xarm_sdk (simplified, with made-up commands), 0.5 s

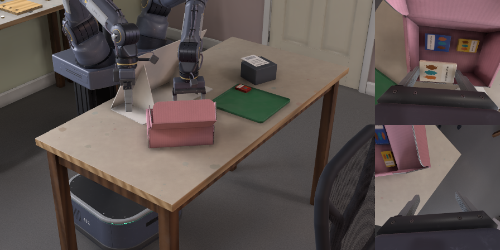R 559 -385 1045, 18 -15 -97, 74 -63 23, 92. L 519 -69 895, 0 0 -100, -63 -78 0, 89. Base. Camera 1837 -1409 1897, -61 62 -50, 71 70 0
right.set_servo_cartesian([559.1, -384.6, 1044.7, 166.4, 0.0, 49.3])
right.set_gripper_position(707)
left.set_servo_cartesian([518.8, -69.1, 894.6, -179.9, 0.2, -39.1])
left.set_gripper_position(691)
base.move(0.0, 0.0, 0.0)

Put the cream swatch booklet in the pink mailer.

right.set_servo_cartesian([559.8, -384.8, 1044.2, 166.5, 0.1, 49.3])
left.set_servo_cartesian([519.9, -68.6, 823.5, -179.9, -0.1, -39.5])
left.set_gripper_position(670)
